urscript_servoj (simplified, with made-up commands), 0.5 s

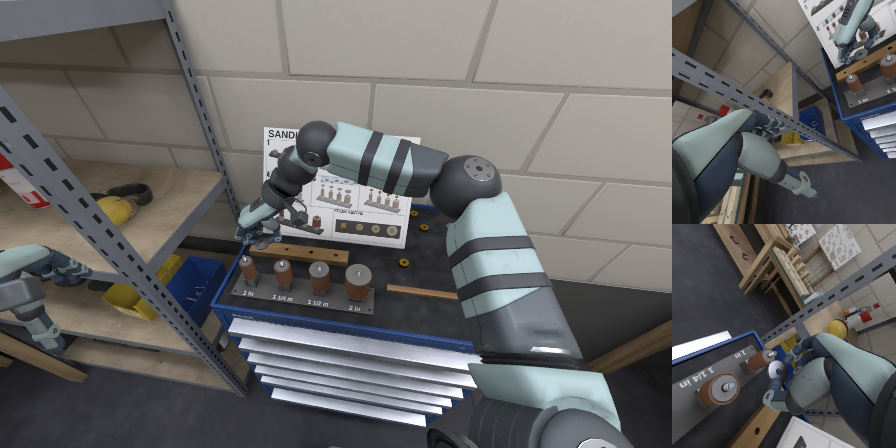R joints 111 26 83 81 57 -27 -95, 538 -32 140, -1 0 -100, 29 96 -1, 14, tips 14 20 91, 15 57 92, 5 38 54, -8 36 48. L joints 169 45 60 126 73 -23 -12, 399 199 272, 1 -1 -100, -100 0 -1, 81, tips 13 10 103, 18 -89 104, 3 -89 105, -11 -90 102. Torso joints 770. Base. Camera 131 -32 548, 67 -29 -68, -39 -92 0
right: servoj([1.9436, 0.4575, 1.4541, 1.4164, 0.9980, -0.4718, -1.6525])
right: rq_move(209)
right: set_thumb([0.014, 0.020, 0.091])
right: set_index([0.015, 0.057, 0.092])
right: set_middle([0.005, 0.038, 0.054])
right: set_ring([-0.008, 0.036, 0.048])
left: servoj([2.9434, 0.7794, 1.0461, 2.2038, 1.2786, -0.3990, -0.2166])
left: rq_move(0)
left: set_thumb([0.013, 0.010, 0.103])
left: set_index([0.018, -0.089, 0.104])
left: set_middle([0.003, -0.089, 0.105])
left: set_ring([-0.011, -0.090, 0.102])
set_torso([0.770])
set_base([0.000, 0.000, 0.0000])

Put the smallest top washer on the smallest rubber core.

right: servoj([1.9163, 0.2975, 1.4487, 1.2610, 0.9817, -0.5098, -1.7155])
right: rq_move(255)
right: set_thumb([0.014, 0.022, 0.090])
right: set_index([0.015, 0.052, 0.090])
right: set_middle([0.005, 0.037, 0.054])
right: set_ring([-0.008, 0.035, 0.049])
left: servoj([2.9437, 0.7803, 1.0467, 2.2055, 1.2782, -0.3991, -0.2152])
